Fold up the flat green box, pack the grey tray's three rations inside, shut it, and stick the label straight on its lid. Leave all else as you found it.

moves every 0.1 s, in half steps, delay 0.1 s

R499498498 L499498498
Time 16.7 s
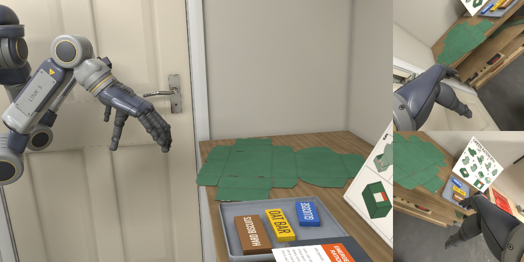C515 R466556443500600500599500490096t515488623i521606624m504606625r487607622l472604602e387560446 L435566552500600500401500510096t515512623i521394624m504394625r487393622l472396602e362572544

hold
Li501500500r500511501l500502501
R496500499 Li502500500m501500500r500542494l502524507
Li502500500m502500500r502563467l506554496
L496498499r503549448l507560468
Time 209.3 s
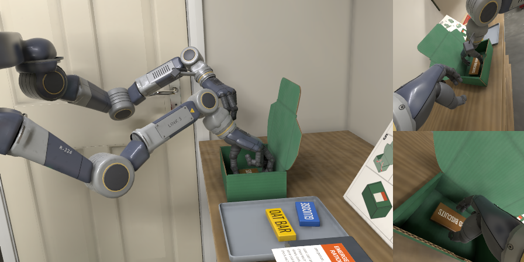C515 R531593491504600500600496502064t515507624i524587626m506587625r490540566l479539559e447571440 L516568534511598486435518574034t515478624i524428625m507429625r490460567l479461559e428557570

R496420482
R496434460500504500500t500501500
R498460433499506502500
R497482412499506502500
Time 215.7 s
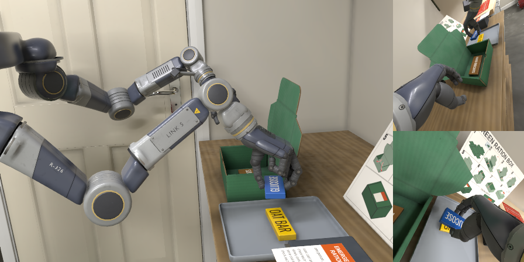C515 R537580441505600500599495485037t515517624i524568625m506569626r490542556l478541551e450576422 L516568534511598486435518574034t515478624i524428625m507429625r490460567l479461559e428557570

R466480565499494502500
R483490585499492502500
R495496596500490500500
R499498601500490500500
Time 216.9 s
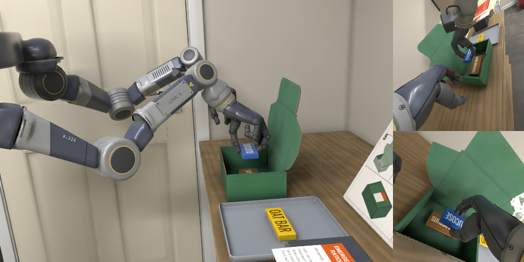C515 R531577491504600500600496501037t515517624i524568625m506569626r490542556l478541551e451563444 L516568534511598486435518574034t515478624i524428625m507429625r490460567l479461559e428557570

hold
hold
hold
hold
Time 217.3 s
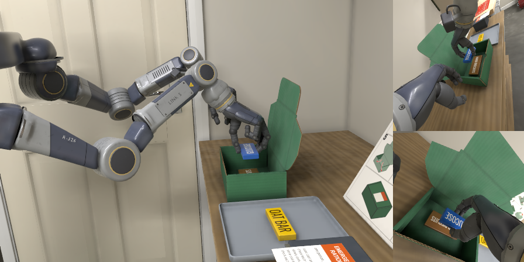C515 R531577491504600500600496501037t515517624i524568625m506569626r490542556l478541551e450563444 L516568534511598486435518574034t515478624i524428625m507429625r490460567l479461559e428557570

hold
R503522497500498500500
R507544498
R505556497
R501554498
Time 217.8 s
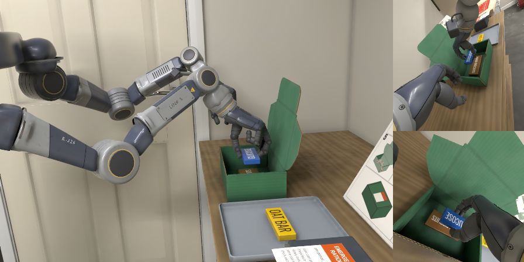C515 R533584491504600500600496502037t515517624i524568625m506569626r490542556l478541551e449566442 L516568534511598486435518574034t515478624i524428625m507429625r490460567l479461559e428557570

R499546498
R499532498
R497522497
R498514499
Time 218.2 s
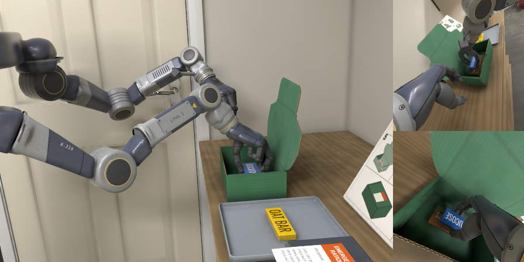C515 R533592491504600500600496502037t515517624i524568625m506569626r490542556l478541551e448569441 L516568534511598486435518574034t515478624i524428625m507429625r490460567l479461559e428557570

R498508499
hold
hold
Rt500512498i500495499m500494498r500501499
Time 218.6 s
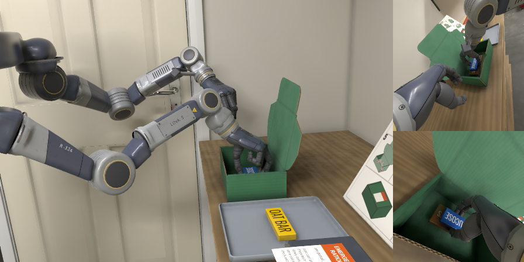C515 R533595491504600500600496502037t515517624i524569625m507569626r490543556l478541551e447569441 L516568534511598486435518574034t515478624i524428625m507429625r490460567l479461559e428557570

Rt500504500i500498500m500498500r500501500
Rt500499500i500501500m500501500r500499500
Rt500498500i500502500m500502500r500499500
Rt500497500i500503500m500503500
Rt500496500i500504500m500504500
Rt500495500i500510500m500510500r500499502l500499501
Rt500499500r500499506l500498505
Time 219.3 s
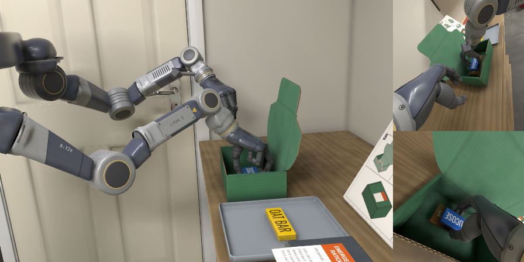C515 R533595491504600500600496502047t515512625i524574626m507574626r490542556l478541551e447570441 L516568534511598486435518574034t515478624i524428625m507429625r490460567l479461559e428557570

Rt500501500r500499505l500499504
hold
Rr500500502l501500502
hold
Rr500500502l500500502
Rr499500502l500500502
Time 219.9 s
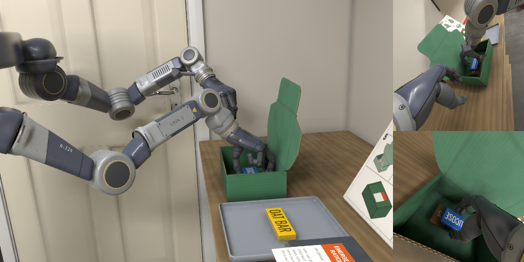C515 R533595491504600500600496502054t515512624i524581625m507581626r491540563l479540557e447570441 L516568534511598486435518574034t515478624i524428625m507429625r490460567l479461559e428557570

R499496498
R499490498r500500502
R497480497m500500499l500499501
R497462497
R499444498
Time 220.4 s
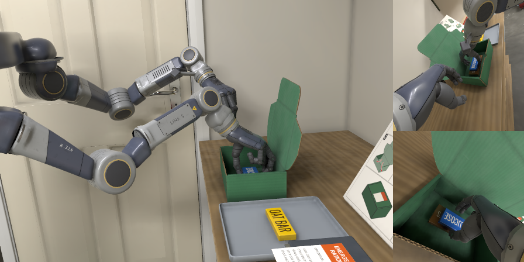C515 R533593491504600500600496502054t515512625i524581625m507581626r490540566l478539559e448569441 L516568534511598486435518574034t515478624i524428625m507429625r490460567l479461559e428557570

R497432487
R497432472
R497452443500498500500
R495478418
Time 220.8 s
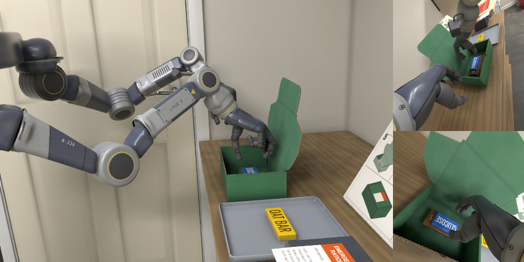C515 R533580488504600500600496502054t515512625i524581625m507581625r490540566l478539560e450565442 L516568534511598486435518574034t515478624i524428625m507429625r490460567l479461559e428557570

R497494404
R496498401
R496498401500498500500
R496498401
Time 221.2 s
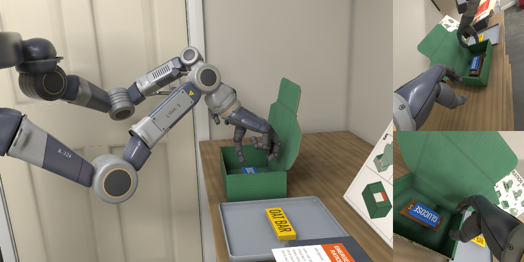C515 R533577469504600500600496503054t515512625i524581625m507581625r490540566l478539560e450571433 L516568534511598486435518574034t515478624i524428625m507429625r490460567l479461559e428557570

R496498401
R496500399
R501506405500498500500
R509516413
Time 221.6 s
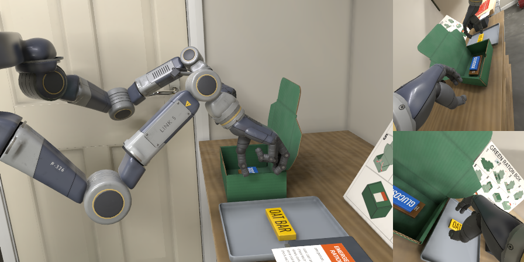C515 R532577447504600500600496504054t515512625i524581625m507581625r490540566l478539560e449577423 L516568534511598486435518574034t515478624i524428625m507429625r490460567l479461559e428557570

R524538428
R532552442
R522538466
R507512489500500500500
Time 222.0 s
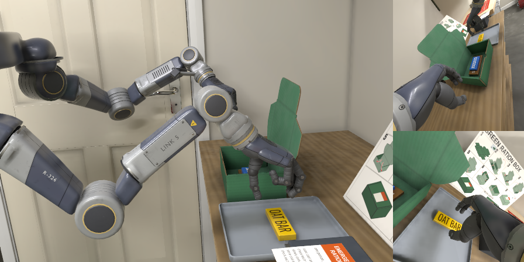C515 R537584431504600500600496504054t515512625i524581625m507581625r490540566l478539560e448580416 L516568534511598486435518574034t515478624i524428625m507429625r490460567l479461559e428557570

hold
hold
hold
hold
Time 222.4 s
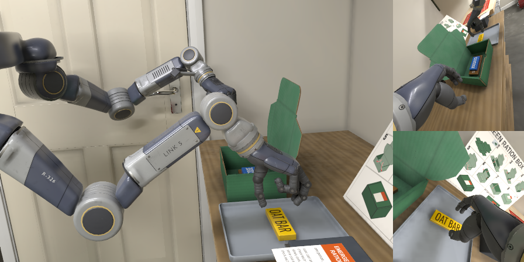C515 R539586430504600500600496505054t515512625i524581625m507581625r490540566l478539560e448580416 L516568534511598486435518574034t515478624i524428625m507429625r490460567l479461559e428557570

R498522501t500501500m500499500
R497544503
R496548505
R499538504
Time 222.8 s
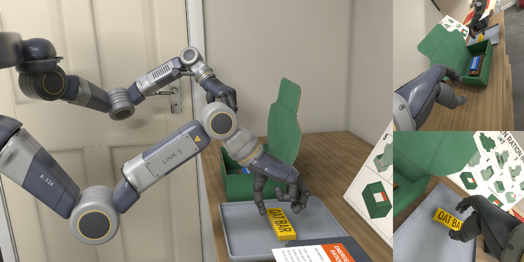C515 R538592431504600500600496504053t515513625i524581625m507580625r490540566l478539560e446582416 L516568534511598486435518574034t515478624i524428625m507429625r490460567l479461559e428557570

R498532501
R498524499
R499514498
hold
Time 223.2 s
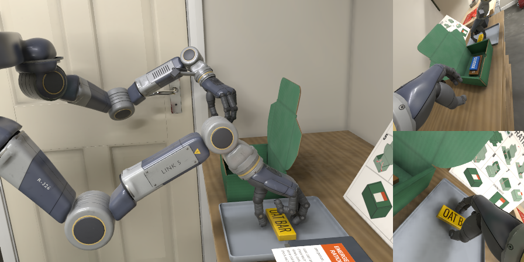C515 R539598431504600500600496504053t515512624i524581625m507580625r490540566l478539560e443584416 L516568534511598486435518574034t515478624i524428625m507429625r490460567l479461559e428557570

hold
hold
Rt500505500i500495500m500495500
hold
Ri500495500m500495500
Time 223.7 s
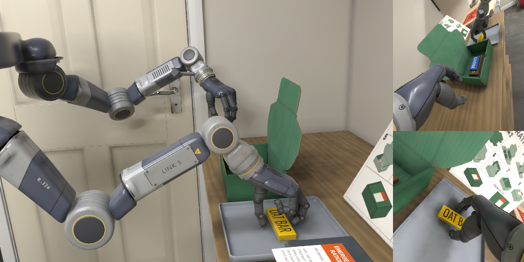C515 R539598431503600500600497504050t515513624i524578626m507577625r490540566l478539560e443584416 L516568534511598486435518574034t515478624i524428625m507429625r490460567l479461559e428557570

Ri500495500m500496500
Rt500505500i500494500m500496500
Ri500494500m500496500
Rt500505500i500494500m500496500
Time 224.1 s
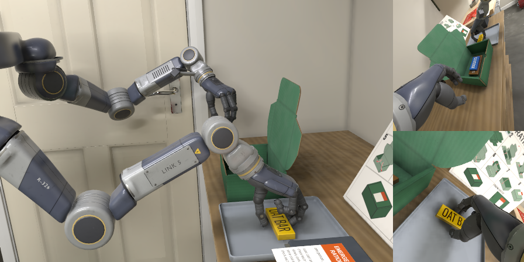C515 R539598431503600500600497504041t515515625i524571626m507572625r490540566l478539560e443584416 L516568534511598486435518574034t515478624i524428625m507429625r490460567l479461559e428557570

Rt500505500i500494500m500496500
Rt500506500i500494500m500496501
Rt500506500i500494500m500496501
Rt500501500i499499500m500495500
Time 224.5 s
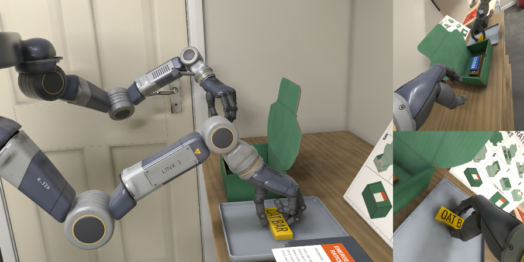C515 R539598431503600500600497504034t515517625i524565626m507567626r490540566l478539560e443584416 L516568534511598486435518574034t515478624i524428625m507429625r490460567l479461559e428557570

Ri499500499m500494499
Rt500507499i499495499m500498499
Rt500514498i499492498m499497498r500500498l501501498
Rt501519497i499491498m499494498r500500497
